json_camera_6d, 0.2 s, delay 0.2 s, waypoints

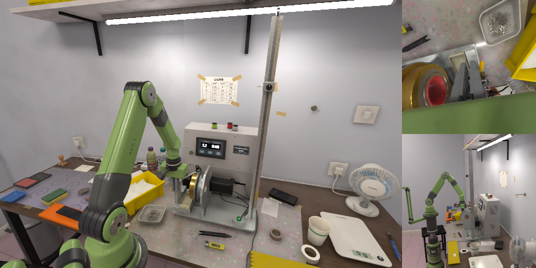R -114 257 803, 0 93 36, -96 -10 26, 7. Camera 666, 0 -93 -36
{"arm": {"position": [-0.114, 0.257, 0.803], "rotation": [-0.280, 0.345, -0.896, -0.960, -0.096, 0.263], "gripper": 0.007}}

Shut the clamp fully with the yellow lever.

{"arm": {"position": [-0.130, 0.252, 0.807], "rotation": [-0.280, 0.346, -0.896, -0.960, -0.098, 0.262], "gripper": 0.009}}
